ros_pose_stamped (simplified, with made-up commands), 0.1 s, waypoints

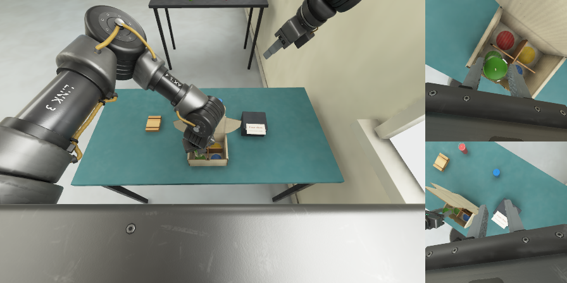R 611 -187 425, 36 35 -86, 71 -70 1, 30. L 426 61 127, 28 11 -95, 35 -94 -1, 42. Base. Head 0 60. Camera 116 -1 716, 50 0 -87, 0 -100 0
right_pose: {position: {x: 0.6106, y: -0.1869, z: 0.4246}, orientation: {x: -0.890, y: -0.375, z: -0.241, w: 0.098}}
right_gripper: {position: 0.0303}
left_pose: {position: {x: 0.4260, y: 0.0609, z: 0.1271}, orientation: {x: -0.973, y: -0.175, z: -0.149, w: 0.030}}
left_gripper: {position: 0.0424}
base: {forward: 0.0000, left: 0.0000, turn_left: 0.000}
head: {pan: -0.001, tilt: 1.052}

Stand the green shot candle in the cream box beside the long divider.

right_pose: {position: {x: 0.6106, y: -0.1863, z: 0.4242}, orientation: {x: -0.891, y: -0.373, z: -0.241, w: 0.098}}
left_pose: {position: {x: 0.4267, y: 0.0612, z: 0.0750}, orientation: {x: -0.973, y: -0.177, z: -0.146, w: 0.031}}
left_gripper: {position: 0.0345}
head: {pan: 0.004, tilt: 1.047}
